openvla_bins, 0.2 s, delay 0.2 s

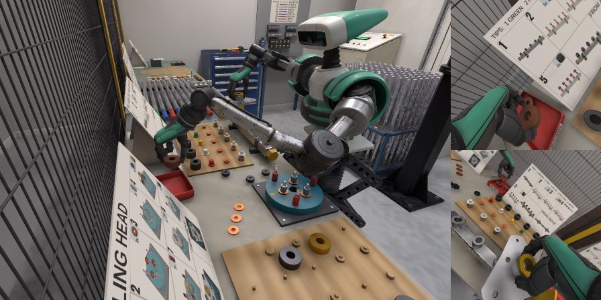R 63 -254 1136, -2 88 48, -86 23 -45, 39, tips 16 19 124, 24 73 125, 6 74 125, -10 43 55, -22 42 51. L -163 26 726, -1 88 48, 100 3 -3, 28, tips 14 -17 124, 14 -76 125, 6 -45 63, -10 -43 56, -22 -42 51. Base. Camera 480, 1 -88 -48

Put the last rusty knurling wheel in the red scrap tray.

128 128 128 128 128 128 64 128 128 128 128 128 128 128 128 128 128 128 128 128 128 128 125 147 139 128 127 127 34 128 128 128 128 128 128 128 128 128 128 128 128 128 128 128 128 128 128
